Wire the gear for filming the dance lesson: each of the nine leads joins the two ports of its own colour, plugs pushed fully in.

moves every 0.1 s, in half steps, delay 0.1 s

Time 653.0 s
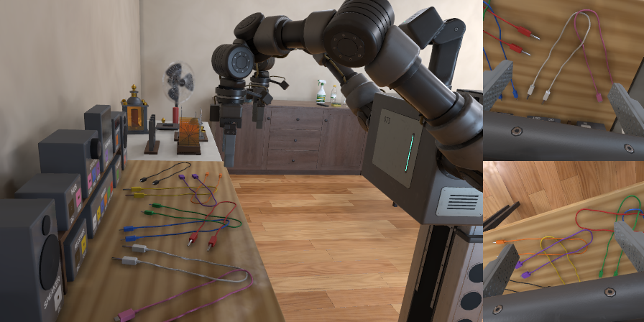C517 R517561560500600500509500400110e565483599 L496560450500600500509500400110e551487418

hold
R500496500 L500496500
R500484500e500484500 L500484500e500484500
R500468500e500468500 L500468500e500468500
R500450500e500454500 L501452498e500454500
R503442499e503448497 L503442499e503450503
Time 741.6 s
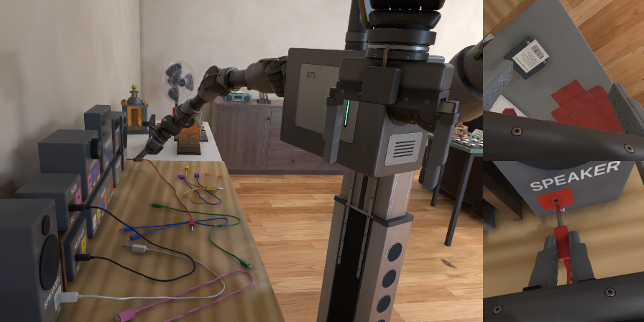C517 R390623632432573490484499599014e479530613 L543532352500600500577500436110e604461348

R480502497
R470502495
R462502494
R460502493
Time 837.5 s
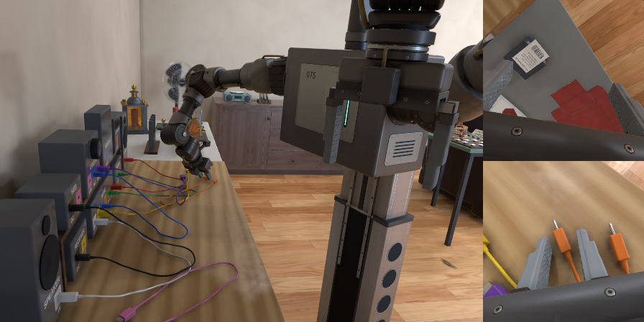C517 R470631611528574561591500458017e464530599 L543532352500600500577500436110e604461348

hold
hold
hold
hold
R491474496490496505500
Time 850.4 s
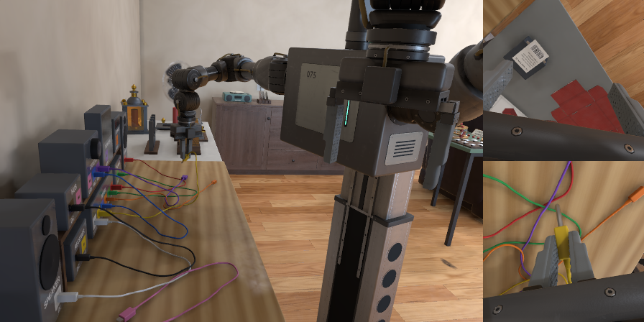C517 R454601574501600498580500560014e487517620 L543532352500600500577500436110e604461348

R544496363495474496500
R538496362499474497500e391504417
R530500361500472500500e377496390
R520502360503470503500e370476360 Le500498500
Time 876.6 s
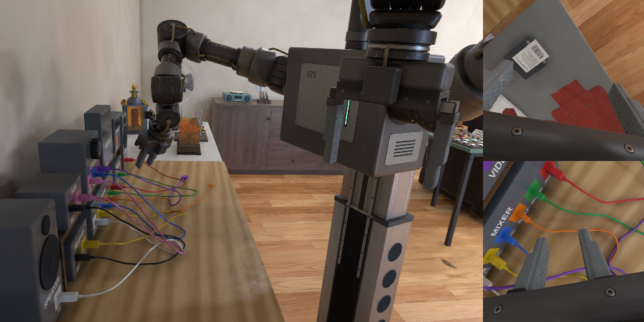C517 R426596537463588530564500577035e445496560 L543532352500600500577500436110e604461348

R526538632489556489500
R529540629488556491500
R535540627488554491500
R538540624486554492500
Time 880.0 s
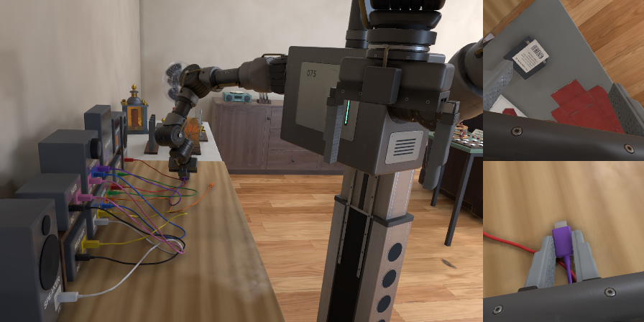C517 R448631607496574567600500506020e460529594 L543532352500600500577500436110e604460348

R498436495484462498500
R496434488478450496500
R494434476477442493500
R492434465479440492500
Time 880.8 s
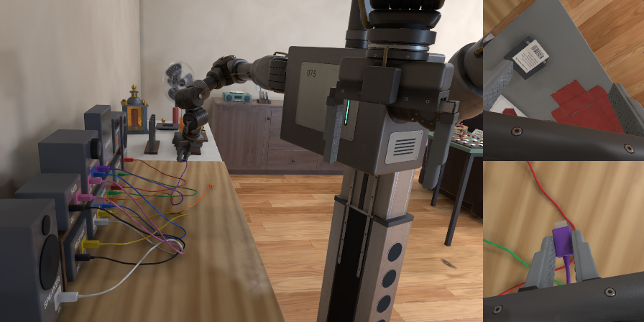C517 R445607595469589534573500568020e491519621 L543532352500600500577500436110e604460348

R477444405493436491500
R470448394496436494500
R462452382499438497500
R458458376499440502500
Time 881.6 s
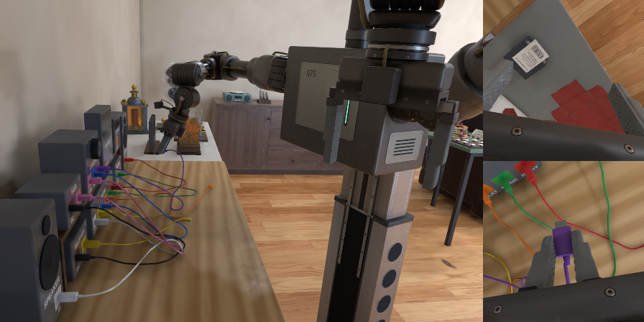C517 R430589553454589501502500600020e472515608 L543532352500600500577500436110e604460348

R403492411496472539500
R397500434495482541500
R407504464495492530500
R427504485
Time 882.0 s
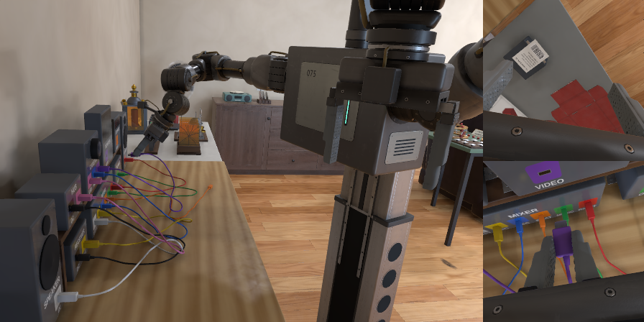C517 R411588536436576490484500599020e466518603 L543532352500600500577500436110e604460348

R458502497
hold
R499500502
hold
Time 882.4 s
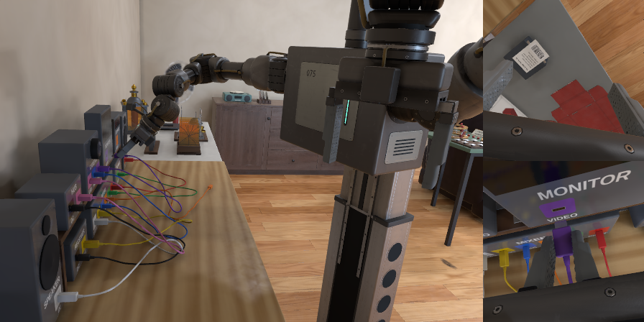C517 R404589535433573489483500599020e465518602 L543532352500600500577500436110e604460348

R499500502
R493500502
R485500499
R484500498
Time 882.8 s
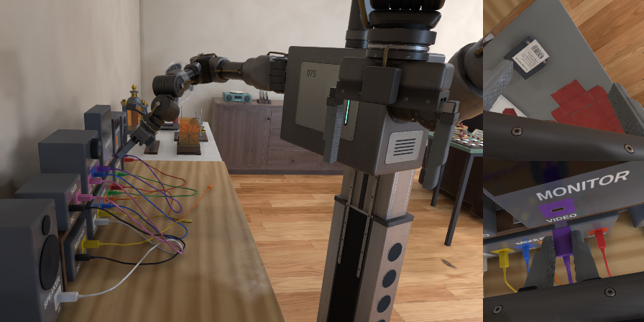C517 R403589535433573489484500599020e465518602 L543532352500600500577500436110e604460348

hold
hold
hold
R494500498
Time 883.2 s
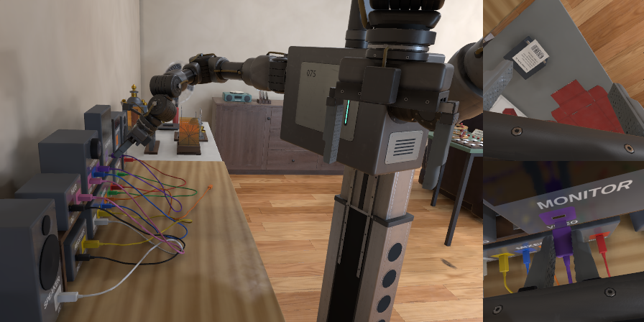C517 R401589535433573489484500599020e465518601 L543532352500600500577500436110e604460348

R487500495
R482500495500498500500
R484500496
hold
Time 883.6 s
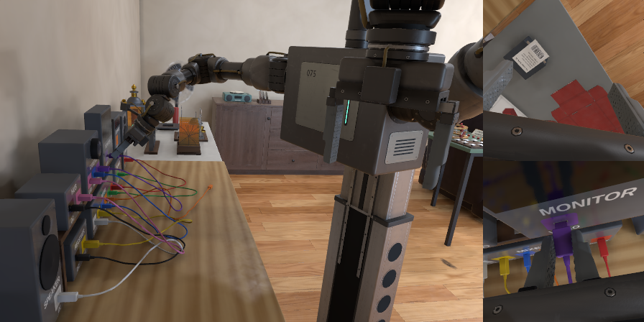C517 R399589534433573488483500599020e464518600 L543532352500600500577500436110e604460348

hold
hold
hold
R484500498
R475500497
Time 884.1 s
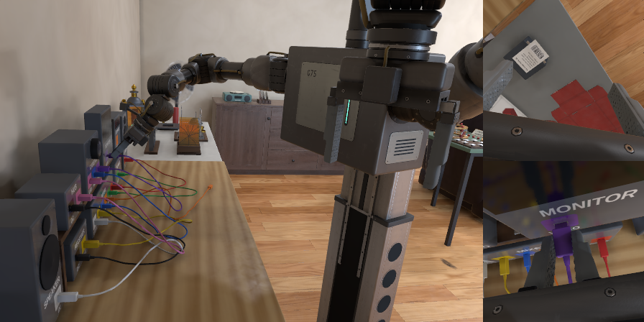C517 R399589534433574488483500599020e464518600 L543532352500600500577500436110e604460348

R470500495
R465500495
hold
R474498496
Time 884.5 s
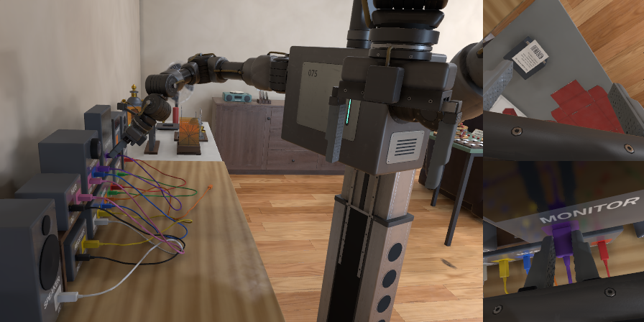C517 R398589534434574488483500598020e463518599 L544532352500600500577500436110e604460348

R484500498500502506500
R496500500
R502500501
R504500500
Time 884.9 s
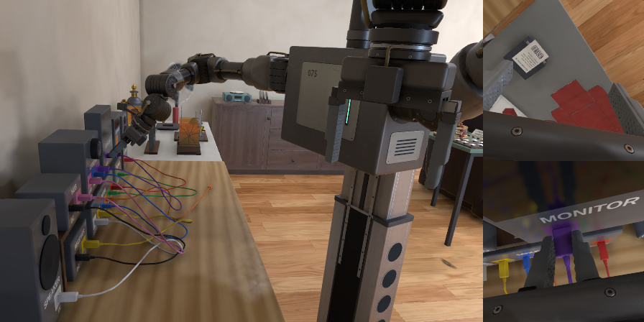C517 R398589534433574489483500599020e463518599 L543532352500600500577500436110e604460348

R504498500
hold
hold
R504498500500500500511
hold
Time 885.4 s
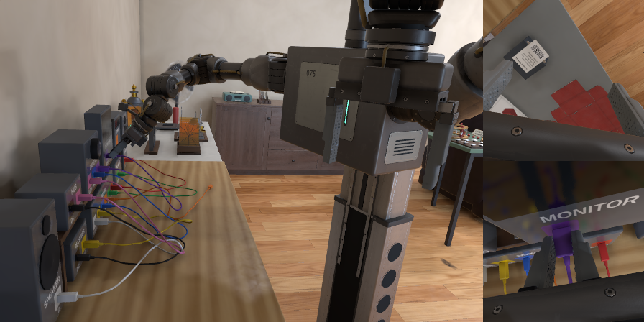C517 R398589534432573489483500599020e463519600 L543532352500600500577500436110e604460348

hold
hold
R516492502
R544476508
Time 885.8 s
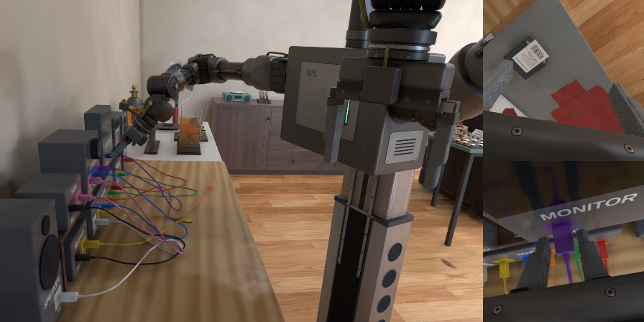C517 R399588534432573489483500599031e464518600 L543532352500600500577500436110e604460348

R581470518497506497500
R612478532493516491500
R624498546485530483495
R616514555477540476500
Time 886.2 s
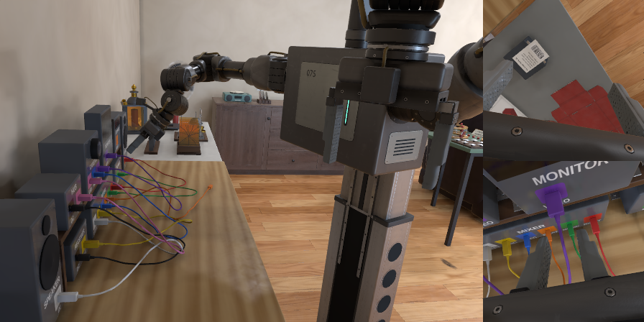C517 R418584540435576491493505600031e469517606 L543532352500600500577500436110e604460348

R598528562473550470500
R590536562472556468500
R583540562474560468500
R578540560477560472500
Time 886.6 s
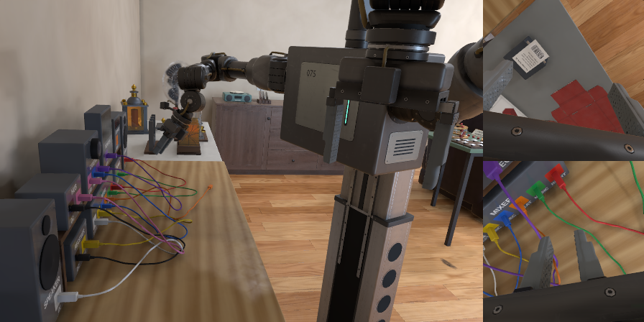C517 R436590551449586497530522593026e477517612 L543532352500600500577500436110e604460348

R574542559480562473500
R570542557484564475500
R567544554486564475500
R565544553488564476500
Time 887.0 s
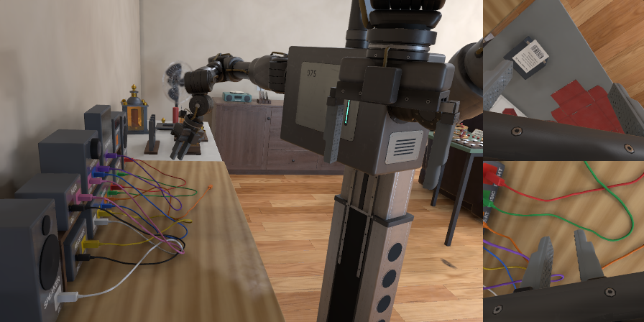C517 R449598562464593504568523569026e482517616 L543532352500600500577500436110e604460348

R565546553492566477500
R562544550495566479500
R560546549497568480500
R561546547499568480500
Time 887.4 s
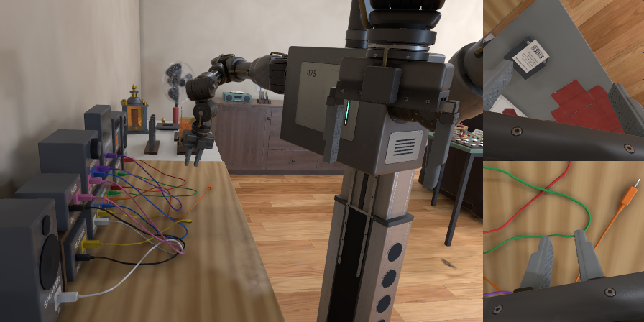C517 R460606571479597511592516537026e485517618 L543532352500600500577500436110e604460348

R560548545500566483500
R559550542504566484500
R550550537506560485500
R540550528507548488500
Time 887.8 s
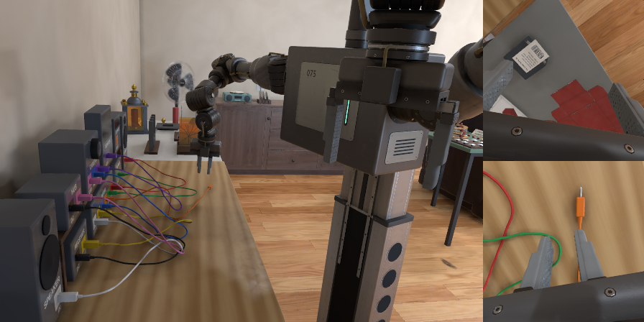C517 R473617580499598518599503488026e485518618 L543532352500600500577500436110e604460348

R527538519505532493500
R513520509
hold
R500500500500500500500
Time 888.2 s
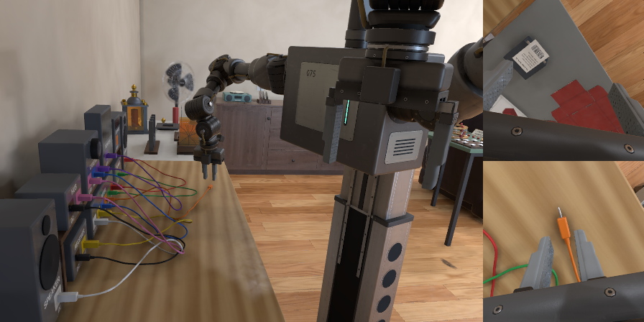C517 R476622583505598520597501474026e484520617 L543532352500600500577500436110e604460348

hold
R500502500
R500516504501496498500
R503530510501494498500
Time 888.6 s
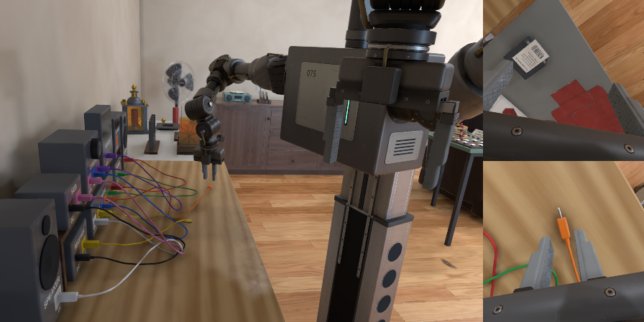C517 R476623583505598520597500475026e484520617 L543532352500600500577500436110e604460348

R503538510500494500500
R502538505500496500500
R501534503
R500526500
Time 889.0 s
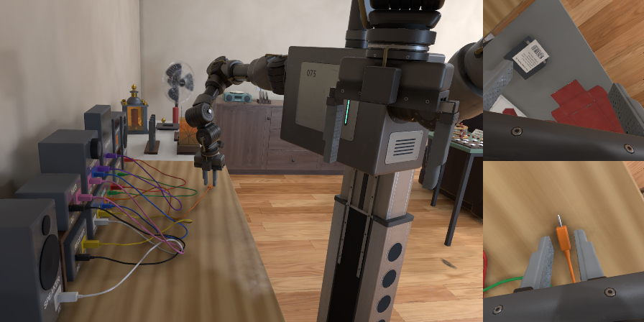C517 R477631584505598521597500478026e481522616 L543532352500600500577500436110e604460348

R500514500
hold
R500502500
R500502500500500500474
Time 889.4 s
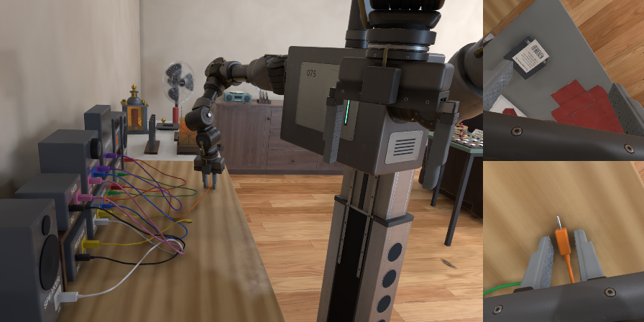C517 R477632584505598521597500478026e481523615 L543532352500600500577500436110e604460348

hold
hold
hold
hold
